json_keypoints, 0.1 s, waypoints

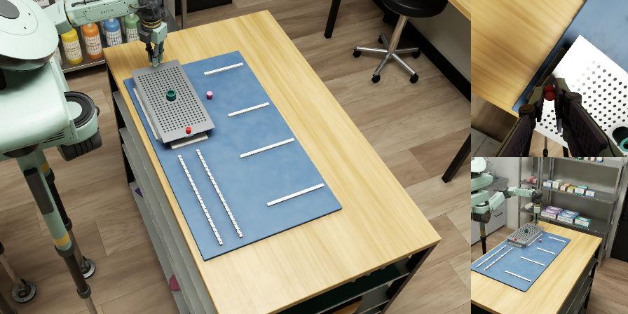R 551 307 97, 0 0 -100, 57 -82 0, 13. Base. Camera 186 -983 1289, 30 54 -79, 91 -41 6
{"arm": {"points": [550.7, 306.2, 216.7, 541.1, 320.2, 96.7, 560.1, 292.9, 96.7]}, "base": [0.0, 0.0, 0.000]}

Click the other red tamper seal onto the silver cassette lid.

{"arm": {"points": [550.0, 306.2, 206.2, 544.7, 314.4, 86.1, 556.1, 298.0, 86.2]}, "base": [-0.3, 0.2, 0.000]}
